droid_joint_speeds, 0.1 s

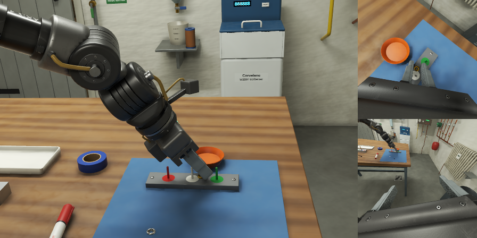R joints 77 54 -51 143 -48 -4 -92, 421 -88 287, 30 88 -37, 92 -17 35, 110. L joints 50 103 -79 90 -27 2 -78, 377 773 31, 54 19 -82, 33 -94 0, 20. Torso joints 708. Camera 368 129 423, -4 91 -41, 100 1 -6

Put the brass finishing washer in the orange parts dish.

[0.00, 0.00, 0.00, 0.00, 0.00, 0.00, 0.00, 0.00, -0.01, -0.03, -0.01, -0.06, 0.02, 0.02, -0.01, 0.82, 0.000]
